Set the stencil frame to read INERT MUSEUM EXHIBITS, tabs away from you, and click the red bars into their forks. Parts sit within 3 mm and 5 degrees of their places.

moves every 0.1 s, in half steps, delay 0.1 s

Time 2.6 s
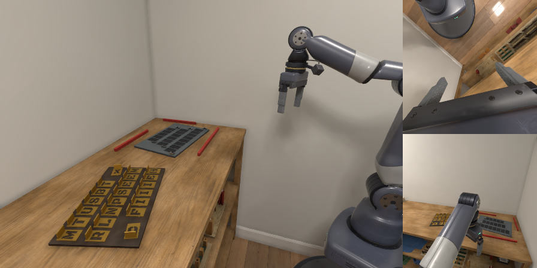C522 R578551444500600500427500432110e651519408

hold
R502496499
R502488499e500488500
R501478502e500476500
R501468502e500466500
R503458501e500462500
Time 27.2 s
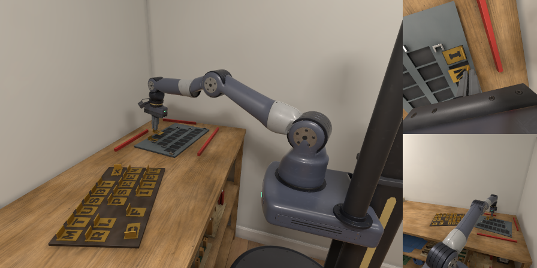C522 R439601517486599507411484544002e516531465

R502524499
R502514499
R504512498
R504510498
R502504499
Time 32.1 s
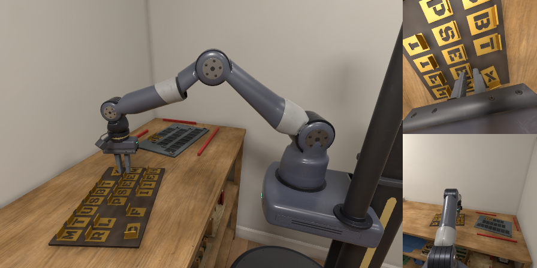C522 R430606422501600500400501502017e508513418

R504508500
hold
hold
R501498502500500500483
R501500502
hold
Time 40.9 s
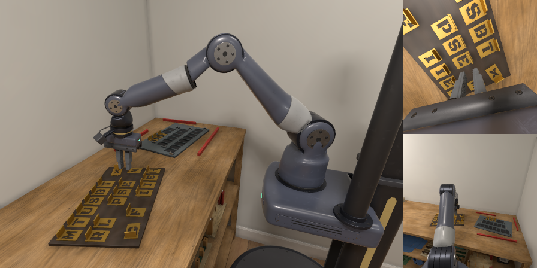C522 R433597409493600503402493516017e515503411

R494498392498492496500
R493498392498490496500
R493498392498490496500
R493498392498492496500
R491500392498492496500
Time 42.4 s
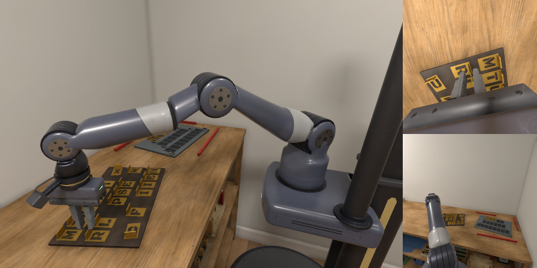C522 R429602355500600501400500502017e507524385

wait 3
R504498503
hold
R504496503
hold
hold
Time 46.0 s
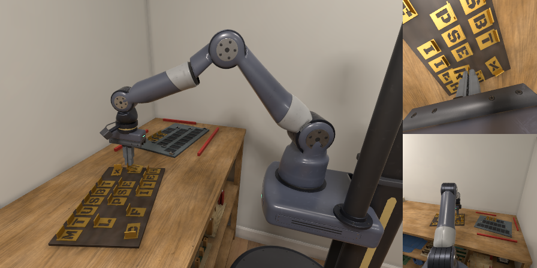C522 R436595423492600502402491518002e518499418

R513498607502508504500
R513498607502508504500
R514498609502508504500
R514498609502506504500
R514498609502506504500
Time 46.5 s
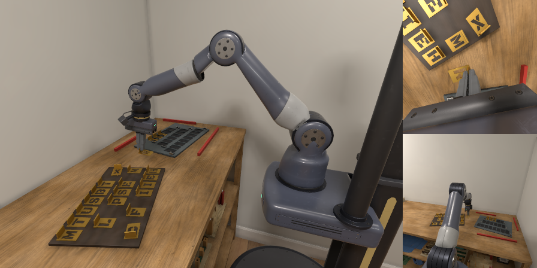C522 R439595453489599504404488526002e520499431

R514498609502508504500
R514498609502508504500
R514498609502508504500
R514498609500508504500
R513498607500508504500
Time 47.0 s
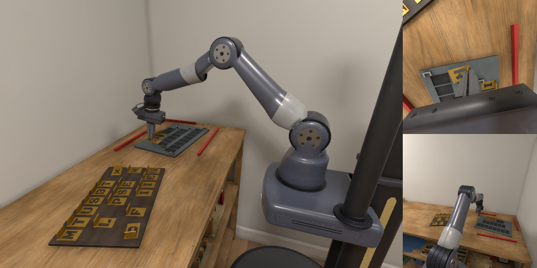C522 R442595482486599506406485532002e521504445

R513498607502508504500
R513498607502508504500
R513498607502508504500
R514500609503508505500
R512504605503506505500
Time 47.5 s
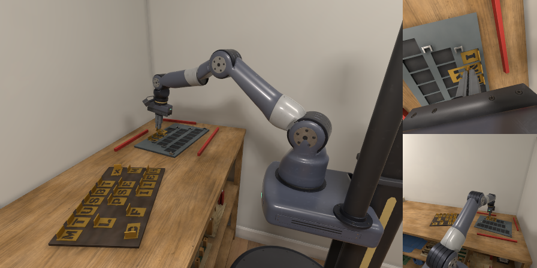C522 R445595512483598507410482539002e522514460

R510510592502506504500
R508516574501506502500
R506518550
R504518527501502502500
R502510510
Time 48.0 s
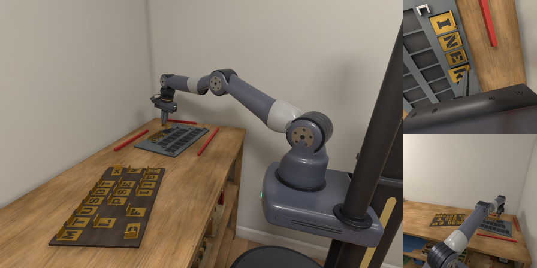C522 R448599534481598508412479543002e522533473

hold
hold
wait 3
R500498496
hold
hold
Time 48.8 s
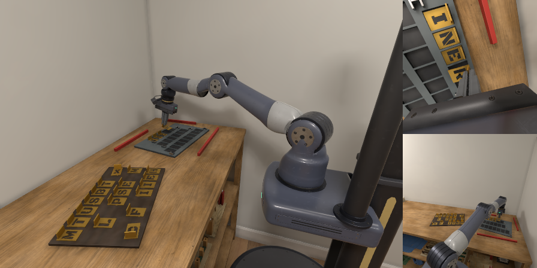C522 R448600535481598509412479543002e522534473

hold
R502510499
R502522499
R504522498
R504514498
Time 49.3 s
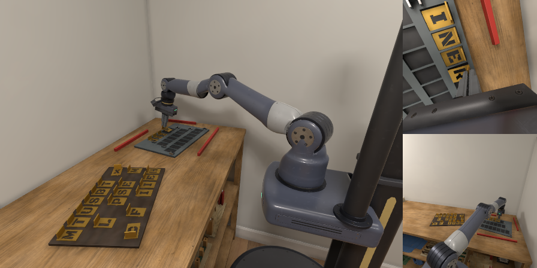C522 R448604535481598509412479543002e522535473

R502510499
R502510499
R502506499
R502500499
hold
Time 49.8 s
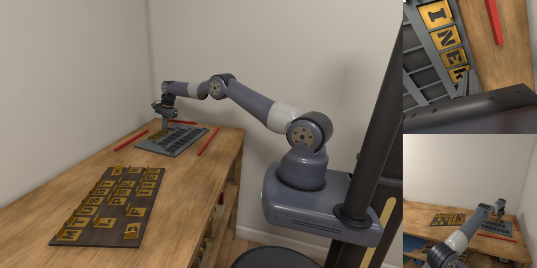C522 R448607535481598509412479543002e522536474

hold
R500502500502500499509
R500506500
R500510500
R500512500501500502514
R501510497
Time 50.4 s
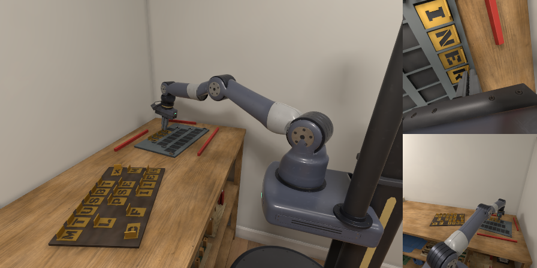C522 R448609535481598510412479543012e521537474

hold
R502498499
R502494499
R502472499
R500448496
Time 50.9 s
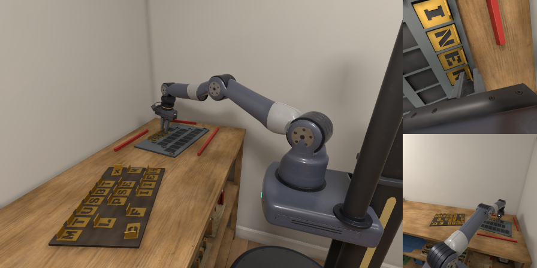C522 R447608535481598510412478543017e521537474

R497444479499498498500
R491454458499496498500
R482470429499492498500
R476482407498490496500
R474492397498490496500
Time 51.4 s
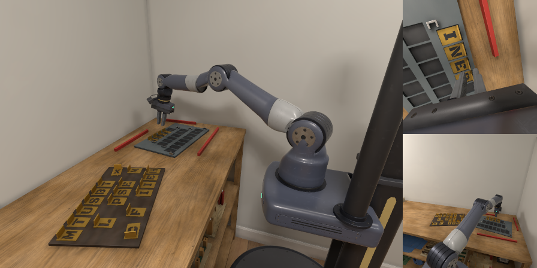C522 R444597521482598508410480539017e520523466

R474498397498490496500
R474498397500490496500
R474498397500490496500
R474498397498490496500
R475498399498490496500
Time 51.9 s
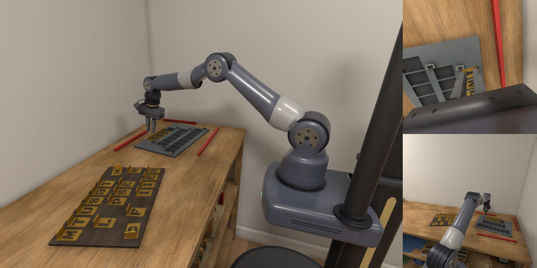C522 R437597496485599506406483531017e518515454

R474498397498490496500
R474498397498490496500
R473500400498490496500
R473498400498490496500
R474498397498490496500
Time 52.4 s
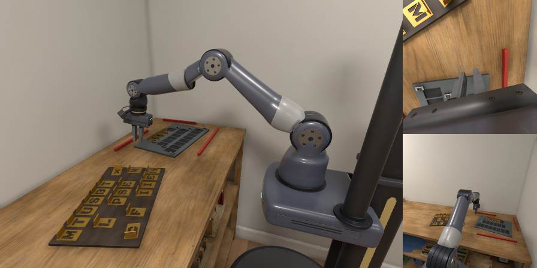C522 R428597466488599504403488521017e512512439

R474498397499490498500
R473498400499490498500
R473498400498490496500
R475500401498488496500
R475500399498488496500
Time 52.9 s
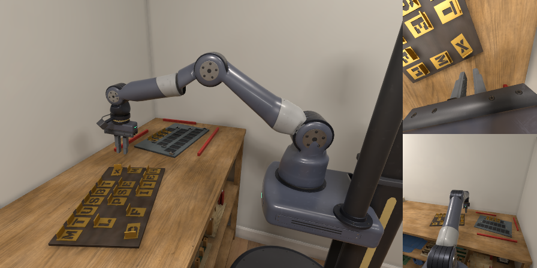C522 R421597441491600502401490513017e508514428

R473500400498490496500
R474504402498490496500
R478510415499492498500
R483514431499494498500
R489518454497496499500
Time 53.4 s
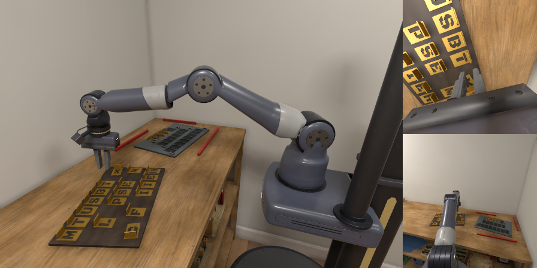C522 R414599414494600501400494504017e501526414

R495516476
R498510492500498500500
hold
hold
hold
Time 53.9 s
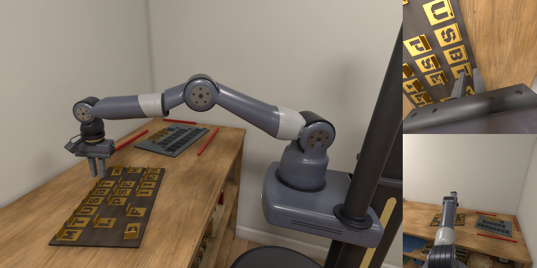C522 R413602410494600501400494502017e500529412

hold
hold
hold
R504498503
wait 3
R502512504
R500526504498500501500
R499528503
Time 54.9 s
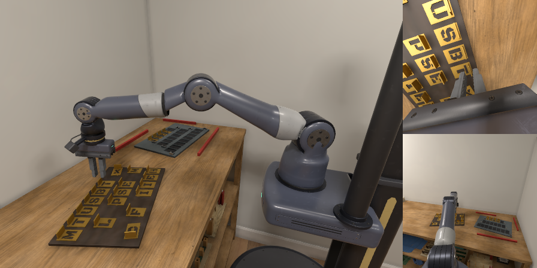C522 R413604411494600500400494502017e500530413

R499518503
R501508502
hold
hold
R503498501500500500483
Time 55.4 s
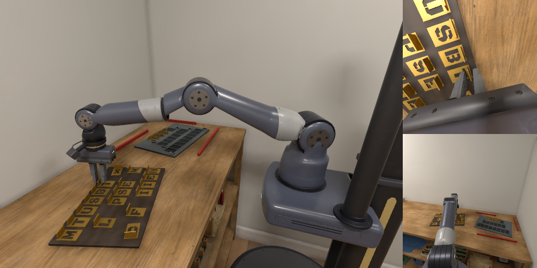C522 R412608411494600500400494502017e499531413

hold
R503500501
hold
hold
hold
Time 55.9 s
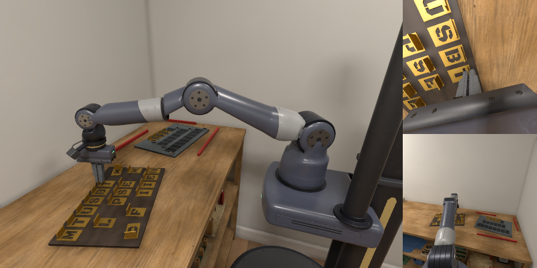C522 R412607411494600500400494502002e499531413

hold
hold
R503474501
R504450503
R509442520501502502500
R516452543501504502500
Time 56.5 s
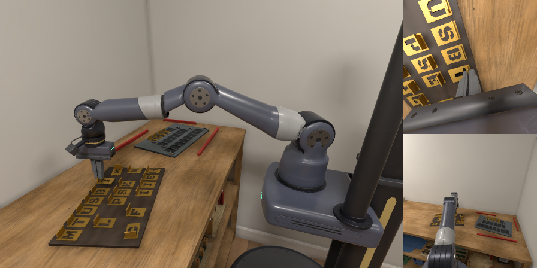C522 R413601412494600500400494502002e501527414

R528468573501508502500
R535482594501510502500
R538492604500510504500
R540496607500510504500
R539498606502510504500
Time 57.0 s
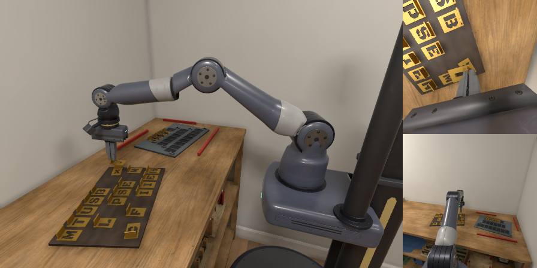C522 R419595431492600501401492509002e506516423

R539498606502510504500
R539498606502510504500
R538498604502510504500
R539498606501510502500
R538498604501510502500
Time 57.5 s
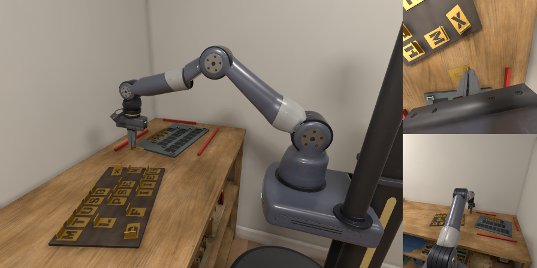C522 R429596460488599503402488518002e513509436

R538498604502510504500
R539498606502510504500
R538498604502510504500
R538498604502510504500
R536498605502510504500
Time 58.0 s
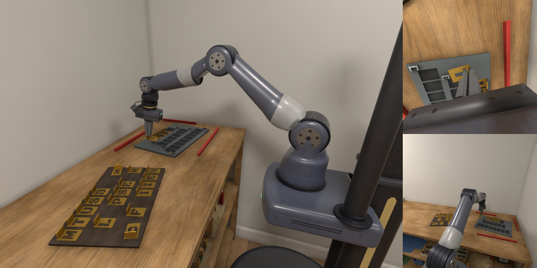C522 R439595489486599505405485527002e519509449

R538498604502510504500
R538500604502510504500
R536498605502512504500
R537500606502512504500
R537502602502510504500
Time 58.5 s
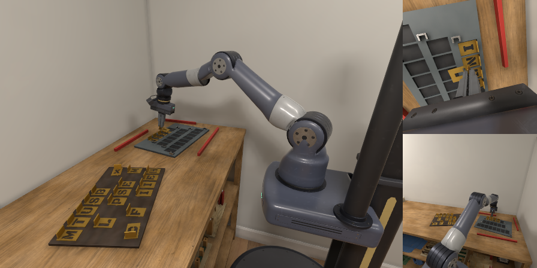C522 R449595520483598507409482538002e524518466

R533508588502508504500
R526514569502506504500
R518516547501504502500
R510514526501504502500
R504508509
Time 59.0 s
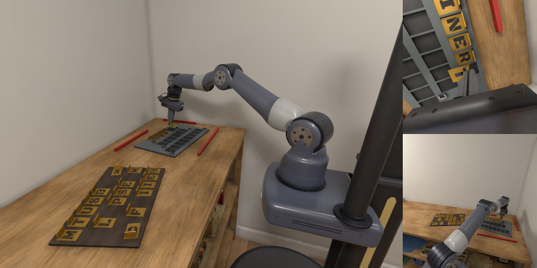C522 R456599540481598509412479543002e527528475

hold
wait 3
R501498497
R500498496
hold
hold
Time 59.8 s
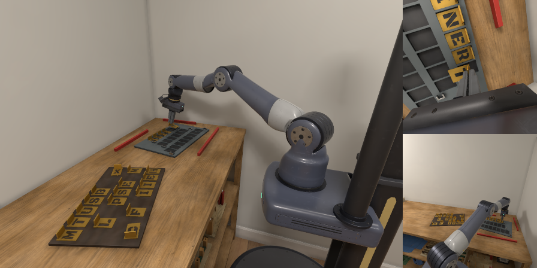C522 R456600540481598509412479543002e527528475

hold
B503499500
B510495500
B516492499
B514493499
hold
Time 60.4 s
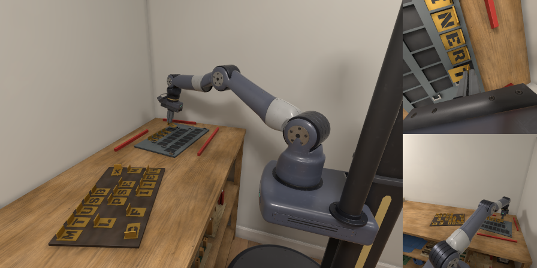C522 R453600544481598509413479544002e523528479

hold
hold
hold
hold
hold
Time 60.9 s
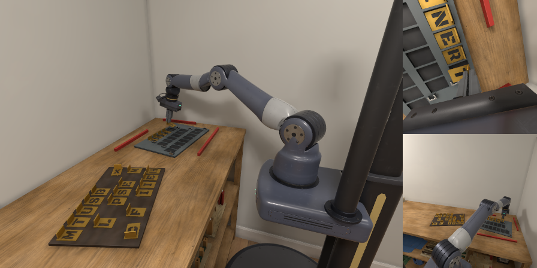C522 R453600544481598509413479544002e523528479

hold
R501512497
R499526498502498499500
R499524498
R502516499
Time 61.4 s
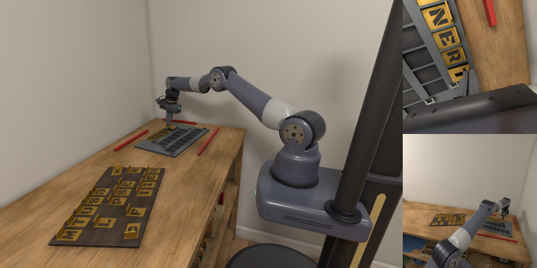C522 R452604544482598510412479543002e522530479

R502510499
R502510499
hold
hold
R502498499
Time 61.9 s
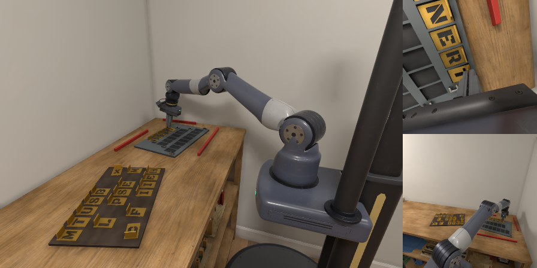C522 R452606544481598510412479543002e522530480

hold
R502500499500500500509
R499502498
R499506498
R500510500
R500512500500500500514
hold
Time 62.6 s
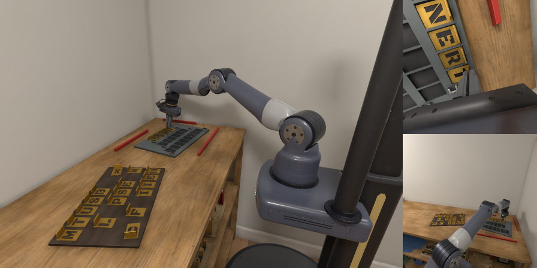C522 R452608545481598510412479543007e521532480

hold
hold
R502494499
R502474499
R500450496
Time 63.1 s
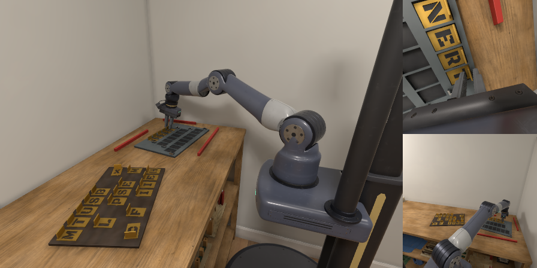C522 R452607545482598510412479543017e522532480

R496444478
R491454453500498500500
R485470421500494500500
R481484399500492500500
R480492388500492500500
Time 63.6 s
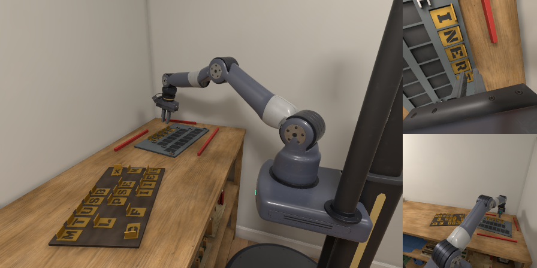C522 R448597529481598509411479539017e522516471

R478496384499492498500
R477498387499492498500
R477500387499494498500
R480498388499494498500
R478498389498492501500
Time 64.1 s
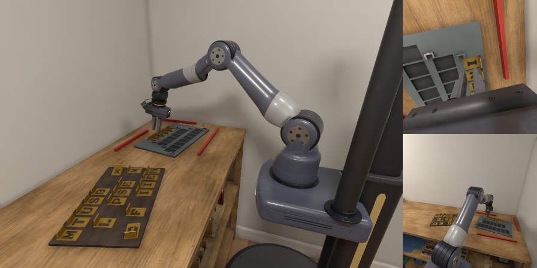C522 R443597501482598508408480534017e520506458

R476498389498492501500
R479500390499492498500
R478500389499492498500
R478498389500492500500
R478496389500492500500
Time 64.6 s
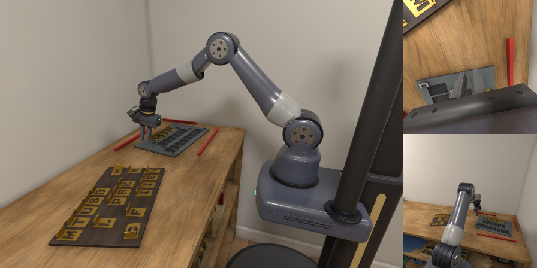C522 R436597471482598506406481527017e518500443

R478498389499494498500
R477500391497494499500
R476498389498492501500
R478498389500492500500
R478498389500492500500
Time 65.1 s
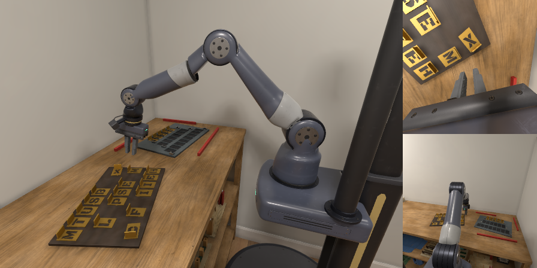C522 R430597441482598505404481521017e515499429

R478498389499492498500
R478498389499492498500
R476498389498492501500
R477498391498492501500
R478498389500492500500
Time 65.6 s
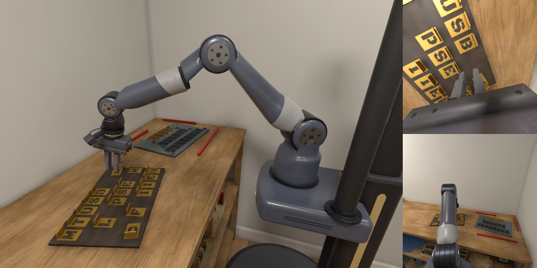C522 R422597407483598503402482513017e510504412

R479498390499492498500
R477498391497494499500
R476498389498494501500
R479500390500492500500
R480504392500492500500
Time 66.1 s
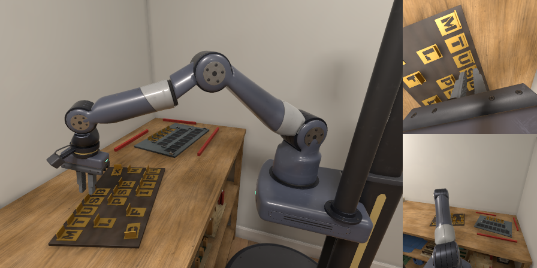C522 R417597380483599502402483507017e506512401

R481512405498494501500
R484516424498494501500
R490518451
R496518473500498500500
R499510489
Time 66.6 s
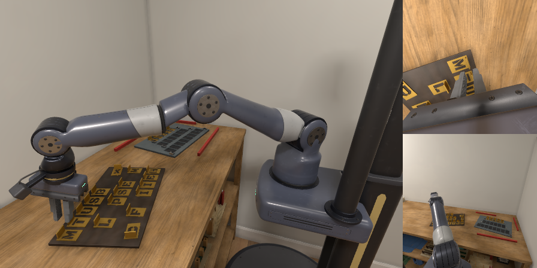C522 R412601359484599501401484503017e501529389

hold
hold
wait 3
R503496505
hold
hold
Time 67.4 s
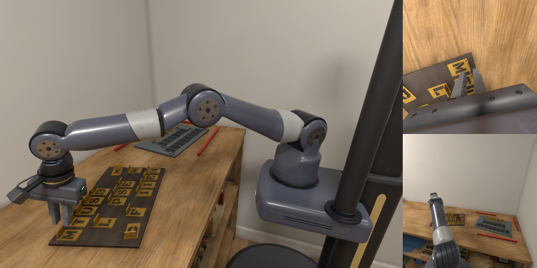C522 R412602358484599501401484502017e500531388

hold
R502512499
R499524498497498499500
R499526498
R498516501498500501483
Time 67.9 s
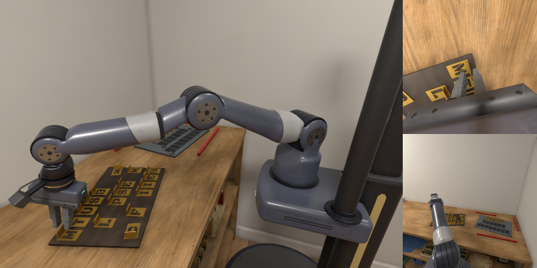C522 R412606358484599500401484502017e499534388

R500508500
hold
R503500501
hold
hold
